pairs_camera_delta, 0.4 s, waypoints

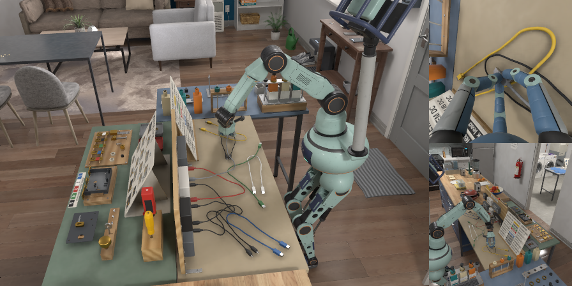R 74 -56 1967, 9 30 95, -10 95 -29, 6, tips 0 -5 144, 13 5 147, -13 5 147. Base. Camera 1965, -2 -82 -57

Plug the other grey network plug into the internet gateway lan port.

position x=-3 y=-41 z=-47 rotation rx=+0.1 ry=-3.1 rz=-2.1 grip=-6 thumb thumb_x=+0 thumb_y=+7 thumb_z=-4 index index_x=-16 index_y=-7 index_z=-9 middle middle_x=+17 middle_y=-7 middle_z=-10 | base forward=+0 left=+0 turn_left=+0.0
